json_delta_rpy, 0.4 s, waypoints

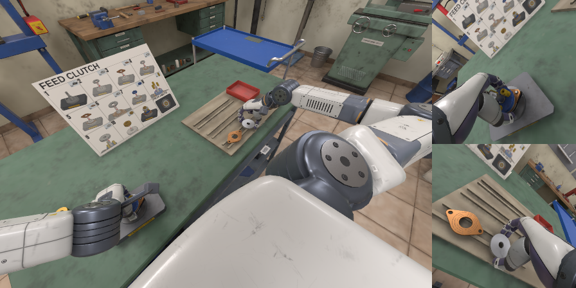R 340 -556 32, 0 0 -100, 100 0 0, 58, tips 15 8 124, 24 82 126, 6 81 126, -10 43 56, -22 42 51. L 399 -6 51, 2 0 -100, -98 18 -2, 54, tips 15 -12 124, 24 -81 125, 6 -81 126, -10 -40 66, -21 -39 59. Base. Camera 100 -57 549, 41 -47 -78, -75 -66 0

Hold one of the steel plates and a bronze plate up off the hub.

{"right": {"position": {"x": -0.4, "y": 0.7, "z": 32.3}, "grip": 0.72, "thumb": {"thumb_x": 0.0, "thumb_y": -4.0, "thumb_z": 0.1}, "index": {"index_x": -0.2, "index_y": 7.8, "index_z": 0.0}, "middle": {"middle_x": 0.0, "middle_y": 8.7, "middle_z": 0.1}, "ring": {"ring_x": 0.1, "ring_y": -2.4, "ring_z": 6.1}, "little": {"little_x": 0.4, "little_y": -1.9, "little_z": 5.5}}, "left": {"position": {"x": -0.3, "y": 0.2, "z": -0.1}, "grip": 0.38, "thumb": {"thumb_x": 2.0, "thumb_y": -28.6, "thumb_z": -5.5}, "index": {"index_x": -1.4, "index_y": 13.6, "index_z": -2.0}, "middle": {"middle_x": -0.5, "middle_y": 12.5, "middle_z": -3.3}, "ring": {"ring_x": 0.0, "ring_y": 0.0, "ring_z": -2.5}, "little": {"little_x": 0.0, "little_y": 0.0, "little_z": -2.0}}, "base": {"forward": 0.0, "left": 0.1, "turn_left": 0.0}}
